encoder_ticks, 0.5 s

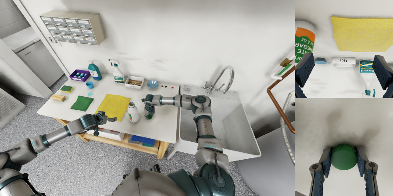R joints 87 33 -108 88 -93 69 -143, 521 -167 874, 0 0 -100, 32 -95 0, 42. L joints 91 50 -102 117 -121 48 -134, 529 127 995, 51 -36 -78, 55 83 -2, 96. Torso joints 407. Base. Head -16 51. Camera 68 -20 1705, 60 -17 -78, -27 -96 0
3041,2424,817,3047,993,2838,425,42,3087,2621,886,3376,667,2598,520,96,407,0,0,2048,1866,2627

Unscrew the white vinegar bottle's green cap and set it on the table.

3040,2425,815,3050,991,2836,427,67,3082,2624,897,3371,687,2612,607,96,408,0,0,2048,1866,2627
